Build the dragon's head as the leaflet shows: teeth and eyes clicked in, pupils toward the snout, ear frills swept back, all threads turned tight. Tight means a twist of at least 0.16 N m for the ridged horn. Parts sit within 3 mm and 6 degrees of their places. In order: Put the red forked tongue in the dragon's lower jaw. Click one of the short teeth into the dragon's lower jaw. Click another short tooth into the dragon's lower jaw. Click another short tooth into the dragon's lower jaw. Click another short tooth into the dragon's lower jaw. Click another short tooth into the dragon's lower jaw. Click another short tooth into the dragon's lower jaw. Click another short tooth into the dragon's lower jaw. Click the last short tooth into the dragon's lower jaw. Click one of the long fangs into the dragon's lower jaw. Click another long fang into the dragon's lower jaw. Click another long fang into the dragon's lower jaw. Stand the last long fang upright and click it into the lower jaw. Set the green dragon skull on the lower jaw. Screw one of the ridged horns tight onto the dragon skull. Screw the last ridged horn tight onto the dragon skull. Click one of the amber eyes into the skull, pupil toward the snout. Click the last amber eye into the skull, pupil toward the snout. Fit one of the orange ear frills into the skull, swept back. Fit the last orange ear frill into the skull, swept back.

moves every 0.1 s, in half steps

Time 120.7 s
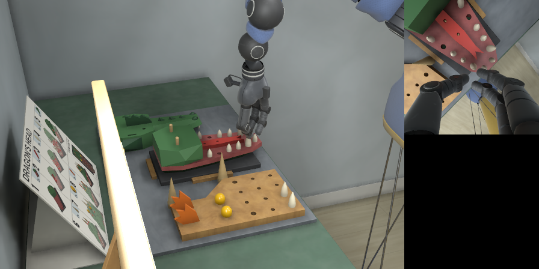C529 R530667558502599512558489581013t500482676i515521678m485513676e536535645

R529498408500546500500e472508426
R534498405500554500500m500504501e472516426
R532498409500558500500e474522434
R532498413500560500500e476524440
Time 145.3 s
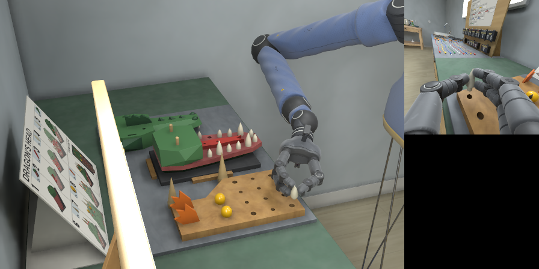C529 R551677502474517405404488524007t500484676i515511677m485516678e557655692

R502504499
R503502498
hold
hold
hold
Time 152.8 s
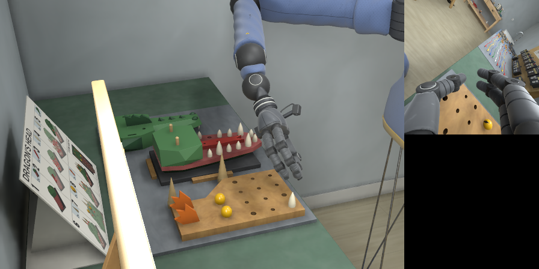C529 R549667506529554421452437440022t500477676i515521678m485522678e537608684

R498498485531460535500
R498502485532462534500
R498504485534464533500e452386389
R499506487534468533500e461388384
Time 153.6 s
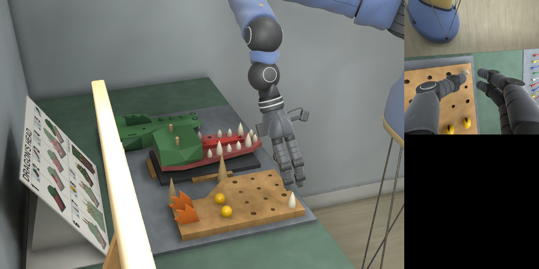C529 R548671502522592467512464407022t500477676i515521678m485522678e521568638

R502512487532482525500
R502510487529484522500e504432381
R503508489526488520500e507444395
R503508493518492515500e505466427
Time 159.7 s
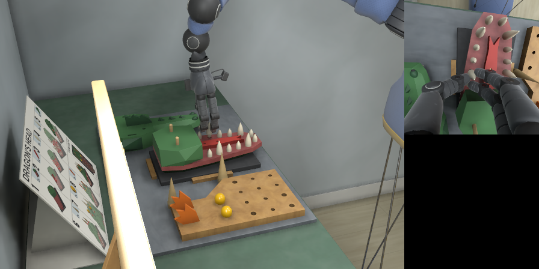C529 R497672579508599490527488404001t500486676i515515679m485503675e542554677

R502504499
hold
hold
R503498498
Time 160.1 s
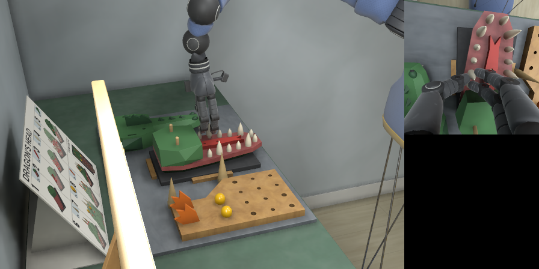C529 R497673579508599490527488404001t500486676i515515679m485503675e542555677

hold
hold
R502502499
R502506499
R503508498
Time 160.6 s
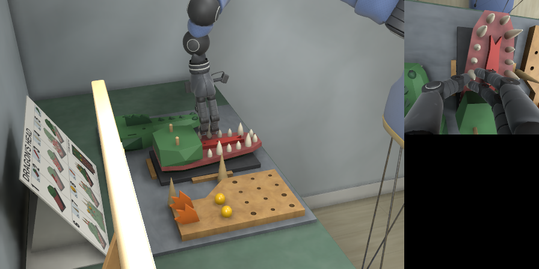C529 R497674579508599490527488404001t500486676i515515679m485503675e542555677

R503506498
R502506499
R502508499
R502510499
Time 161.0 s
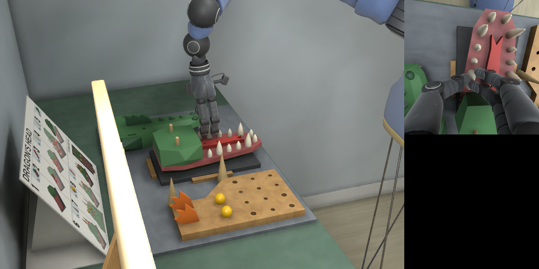C529 R497676579508599490527488404001t500486676i515514678m485504675e541556677

R502512499
hold
hold
hold
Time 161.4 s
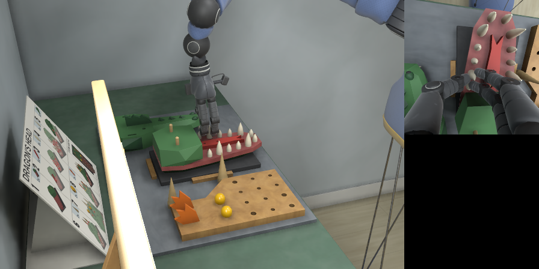C529 R497676579508599490527488404001t500486675i515515678m485504675e541557677

R502506499
R502502499
R503504498
R503508498
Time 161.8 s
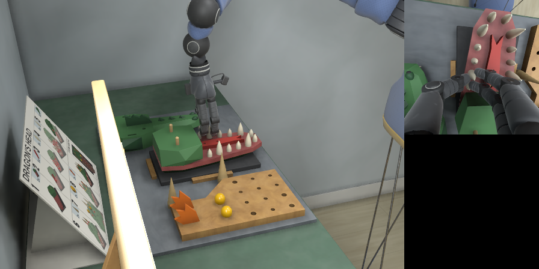C529 R497676579508599490527488404001t500486675i515515678m485504675e541557677

R503512498e497506499
R502514499e497506499
R502516499e496508498
R502516499
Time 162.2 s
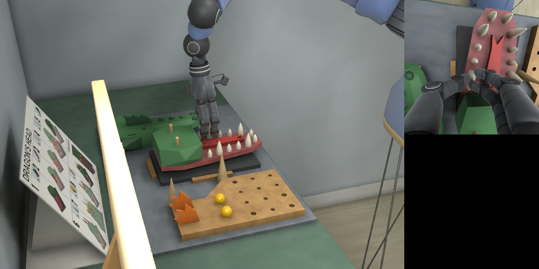C529 R497676579508599490527488404001t500486675i515514678m485505675e541556677

hold
hold
R503500498t500504499i500495499m500499500
R502484499t500499500i500499500m500499500
R494460501t500499500i500501500m500501500
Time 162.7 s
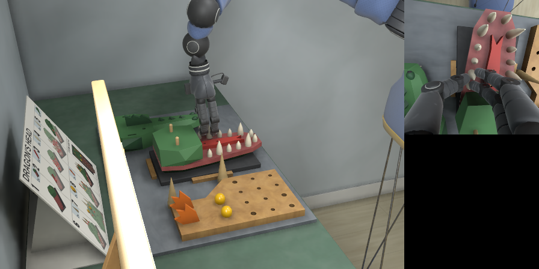C529 R496675579508599490527488404003t500485676i515516679m485505676e542556677

R485438507t500498499i500502499m500503499
R465438516504500502500t500496500i500503499m500505500e509468495
R446452523504500502500t500491500i500507499m500513501e502474487
R425472531504502502500t500484501i500514500m500521502e494486483
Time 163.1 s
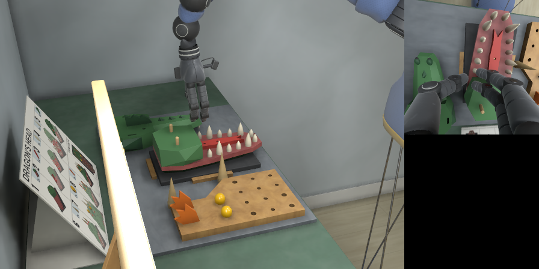C529 R487663583507599491527490404015t500479676i515520678m485513676e543550676

R413486538505502504500t500487501m500519502e489494478
R408492541506502506500m500513502e484500473
R410494540507500508500m500506501e481500469
R411496542509500507500e479502466
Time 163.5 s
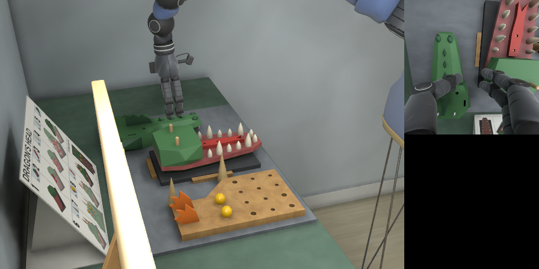C529 R468663592504600495526494404039t500469676i515530678m485529678e541548671

R411496542507502508500m500502500e477502462
R411498539506502506500
R417498536506500506500
R430504530506500506500
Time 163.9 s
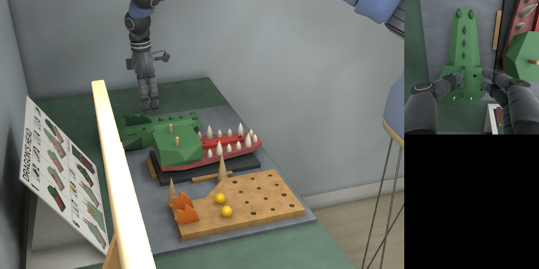C529 R449663601502600498526498403040t500468676i515531678m485531678e537549663

R443508525
R465514516
R484518508502500503500
R498514501
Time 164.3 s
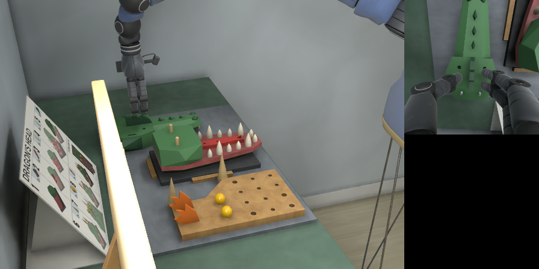C529 R442666604501600499525499403040t500468676i515531678m485531678e533552659

hold
hold
hold
R503504498t500504500i500496500m500496500
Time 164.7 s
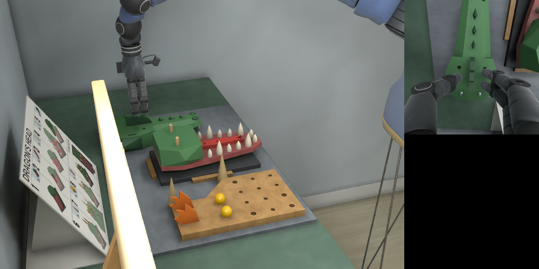C529 R442667604500600500525500403040t500468676i515531678m485531678e533552660

R505512497t500505500i500495500m500495500
R506524499i500495500e492514495
R504532500t500505500i500495500m500495500
R502530499t500505500i500495500m500495500
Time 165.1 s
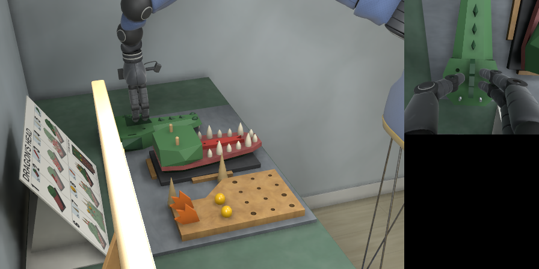C529 R442673604500600500526500403028t500475676i515525678m485525678e533554660

R501522497i500495500m500495500
R503512498t500505500i500495500m500495500
R503506498t500505500i500495500m500495500
Ri500495500m500495500
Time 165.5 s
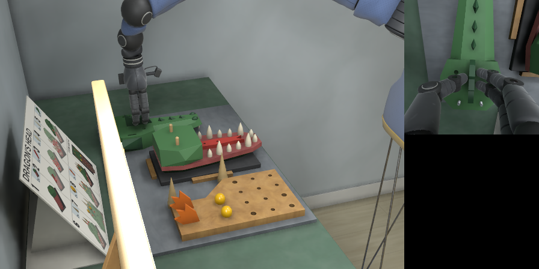C529 R442676604500600500525500403016t500481676i515519678m485519678e532556660

Rt500505500i500495500m500495500
Rt500504500i500495500m500495500
Rt500504500i500495500m500495500
Rt500501500i500499500m500499500
R502496499t500509496i500493497m500493497
R502490499t500517492i500487494m500487494
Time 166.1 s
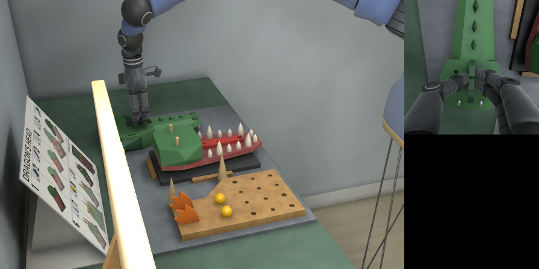C529 R442676604500600500525500403009t500484677i515515679m485515679e532556660

R502484499t500522489i500482492m500482492
R503466498
R503450498t500521490i500482492
R505428497
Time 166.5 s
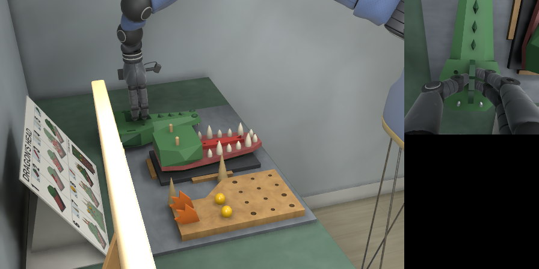C529 R442671604500600500525500403006t500485676i515514678m485514678e533554660

R506416494e508464486
R512410488e512456486
R519414481e511462487
R531424470e509468488
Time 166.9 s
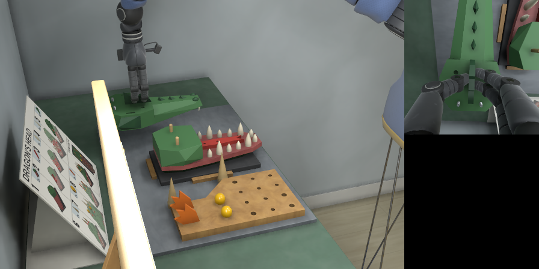C529 R444654602499600499525500403006t500486676i515514678m485514678e537545660

R541434459e511470491
R554450449e509474492
R561460442e509480495
R565474438499498498500e504488495
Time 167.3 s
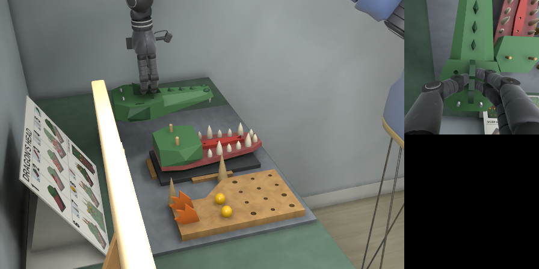C529 R455644592499600500525500403006t500486676i515514678m485514678e540538660

R564480436e508476486
R565488438e510466478
R567492437e505476481
R567492437e499490487
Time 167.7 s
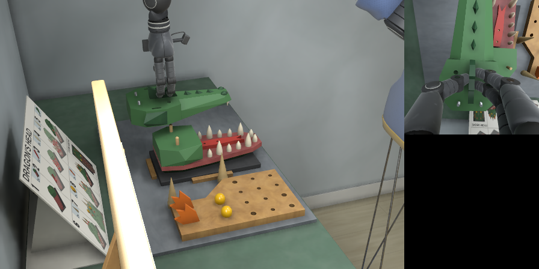C529 R468642579499600500526500403006t500486676i515514678m485514678e543532657

R563494439500498500500
R558494444
R550494451
R544494460
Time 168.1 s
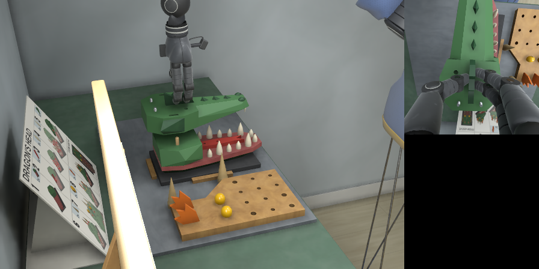C529 R480642568499600500527500404006t500486676i515514678m485514678e543530655

R535494465
R527498475
R516500484e495502491
R509498492e497502495
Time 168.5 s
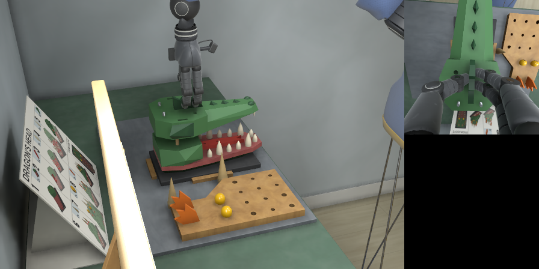C529 R485643562499600500527500404006t500486676i515514678m485514678e542530653

R505494497499500498500e496504498
Re497504499
R503494498
R503496498
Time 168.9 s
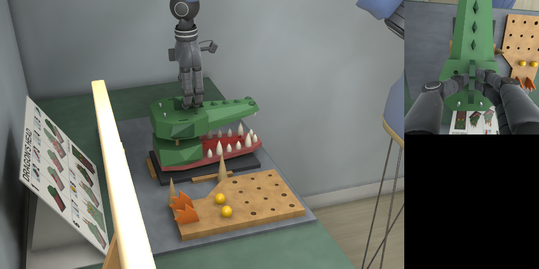C529 R485643562500600499527499404006t500486676i515514678m485514678e542530653

R502500499498500497500
R502504499496500493500
R502502499
hold
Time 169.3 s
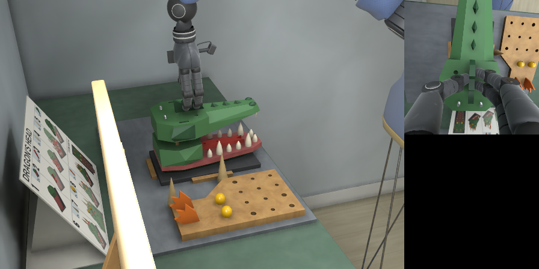C529 R485644562503600497527497404006t500486676i515514678m485514678e541532654

hold
hold
hold
hold
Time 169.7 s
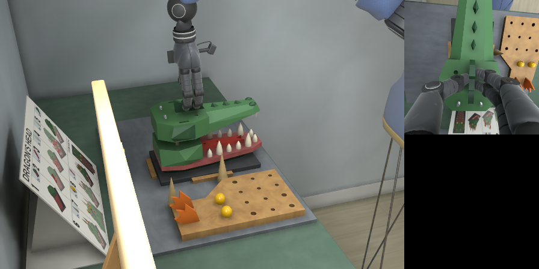C529 R486644562503600497527497404006t500486676i515514678m485514678e541532654

R502496499497498499500
R502498499
R502500499
R502502496
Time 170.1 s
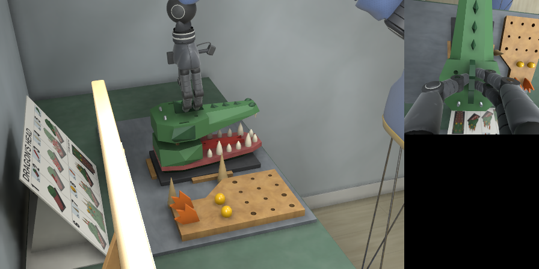C529 R485645562503600496528495404006t500486676i515514678m485514678e541533655

R502502496
R503502498
R503504498
R502506499
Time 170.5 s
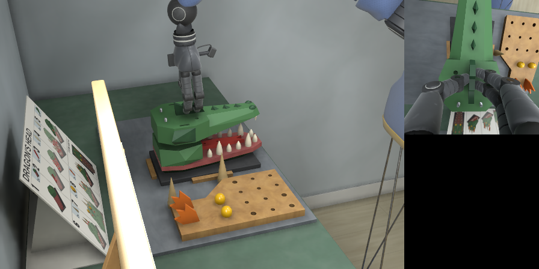C529 R486646562503600496528495404006t500486676i515514678m485514678e541534655

R500508500
R500512500
R500514500
R497492499t500519491i500480491m500482493
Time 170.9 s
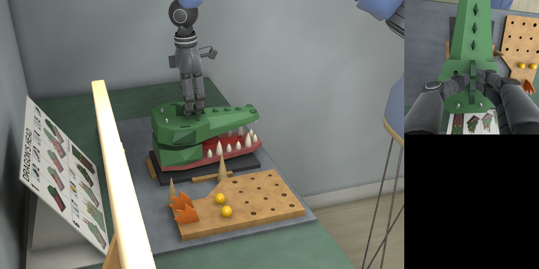C529 R486647562503600496528495404006t500487675i515515678m485515678e540535655

hold
hold
hold
hold
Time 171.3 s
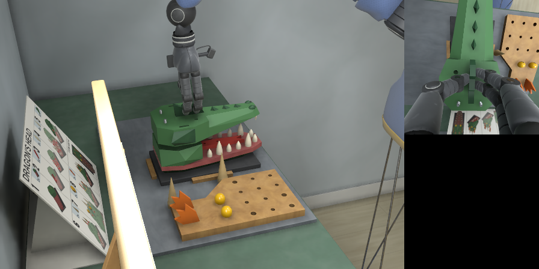C529 R485647562504600496528495404006t500486676i515514678m485514678e540534655

hold
R503494498
R503498498
R504502500
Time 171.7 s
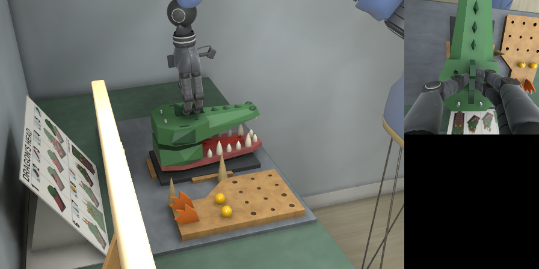C529 R486647562503600496528495404006t500486676i515514678m485514678e540534655

R503506498
R502506499
R502506499
R503504498
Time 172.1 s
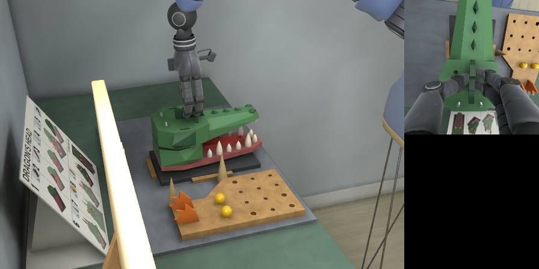C529 R486650562503600496528495404006t500486676i515514678m485514678e540536655

R503506498
R503506498
R502504499
R503502498
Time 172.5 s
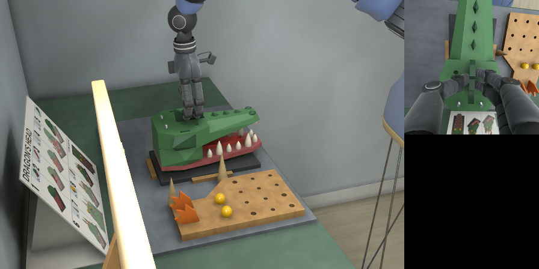C529 R486652562503600496528495404006t500486676i515514678m485514678e539537656

R503502498
hold
hold
R502494499
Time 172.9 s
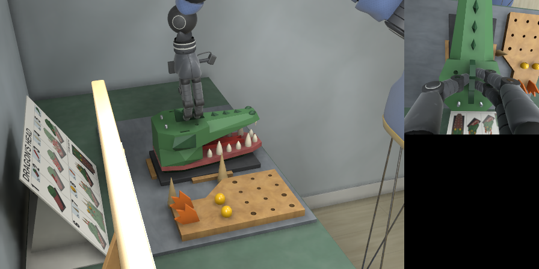C529 R486652562503600496528495404006t500486676i515514678m485514678e539537656

hold
hold
hold
R503494498
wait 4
R502498499t500511496i500489496m500490496
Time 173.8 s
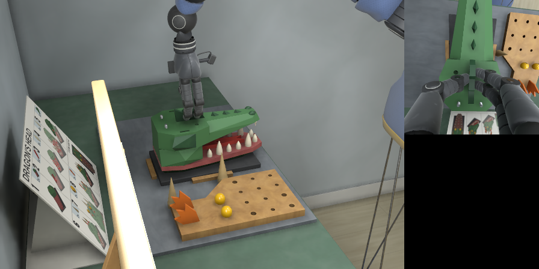C529 R486651562503600496528495404006t500486676i515514678m485514678e539537656

Rt500501500i500499500m500499500
Rt500499500i500501500m500501500
R503498498t500497500i500502500m500502500
Rt500497499i500503499m500503499
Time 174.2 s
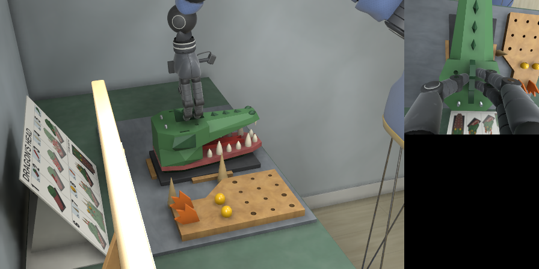C529 R485651562503600496528495404011t500483676i515516678m485517679e539537656

Rt500493499i500507499m500507499
Rt500484500i500515500m500515500
Rt500486501
hold
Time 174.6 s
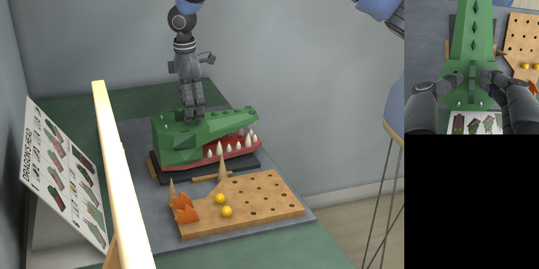C529 R486651562503600496528495404038t500469676i515530678m485530678e539537656

hold
hold
hold
R503492498
R503482498
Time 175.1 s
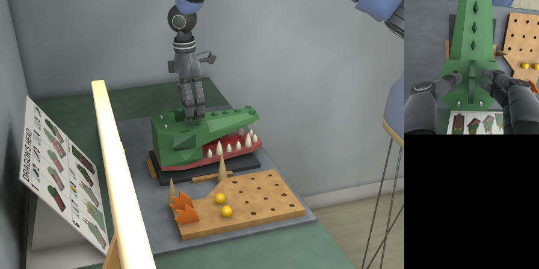C529 R486651562503600496528495404042t500467677i515532678m485532678e539537656

R502466492500496500500
R499452482500486500500
R495450464501472502500
R489462443503456501500e493468434
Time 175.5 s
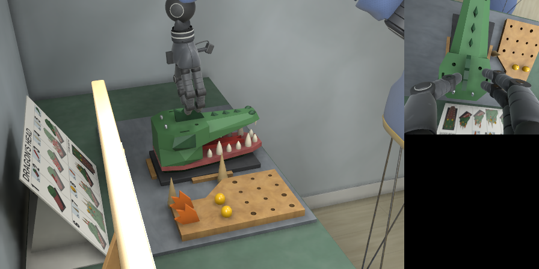C529 R485642557503600497542496409042t500467677i515532678m485532678e540532652

R487476431503444501500e489470420
R486488429501440502500e488478421
R487496436499438503500e487486428
R488498442499438503500e489486432
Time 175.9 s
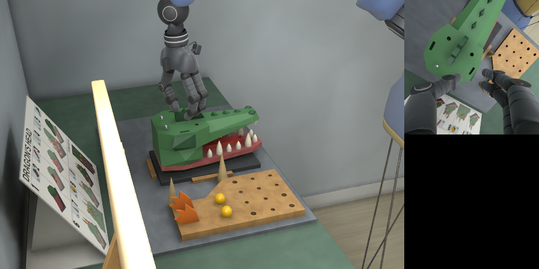C529 R481640543504600499577497436042t500467677i515532678m485532678e538526635

R489496443499438503500e493488434
R491496442499438503500e496488435
R491500442499438503500
R488502442499438503500
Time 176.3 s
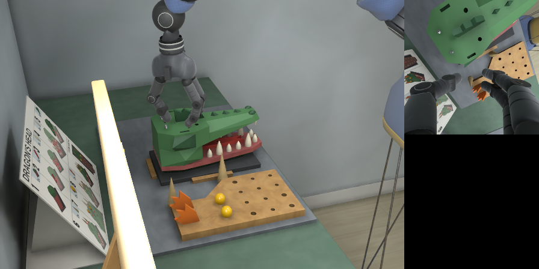C529 R478640531502600500597498477042t500467677i515532678m485532678e538523621

R488506442499438503500
R489510443499438503500
R491518442498438504500e496500439
R489528443497438502500e495506438
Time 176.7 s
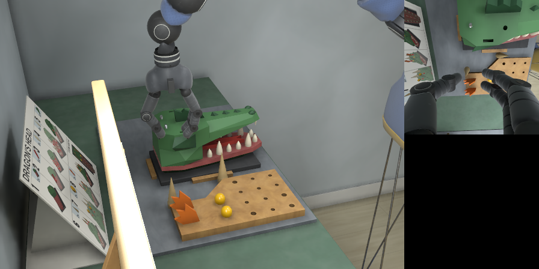C529 R476644519501600501597499523042t500467677i515532678m485532678e537522607

R491542447498440501500
R492560451498444501500e474542457
R495570464498458504500e462560479
R497570479497478502500
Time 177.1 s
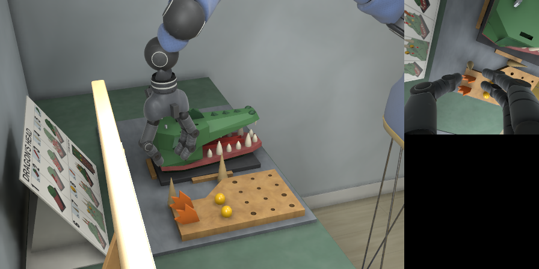C529 R474657510500600500583500556042t500467677i515532678m485532678e533528597

R500556493498494501500
R502538496
R505522497
R503510498
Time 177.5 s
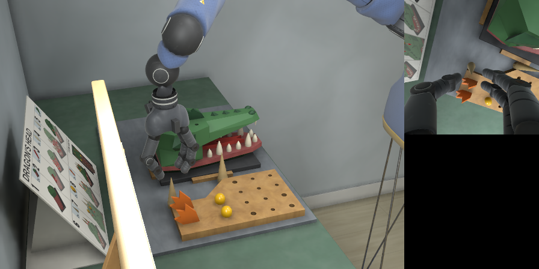C529 R474665510500600500582500557042t500467677i515532678m485532678e530534596

hold
hold
hold
R498516497t500505500i500494500m500494500
R494536494
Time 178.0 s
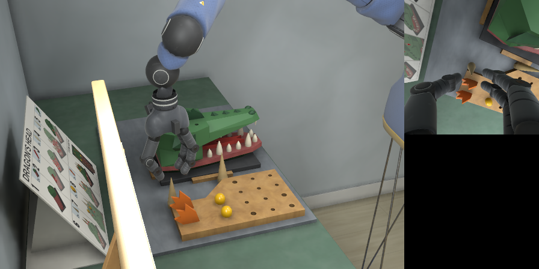C529 R473667510500600500583500556040t500468677i515531678m485531678e529536596

R496556493t500505500m500494500
R500564496t500505500i500494500m500494500
R503562498t500505500i500494500m500494500e476554498
R503548498t500505500i500494500m500494500e475558508
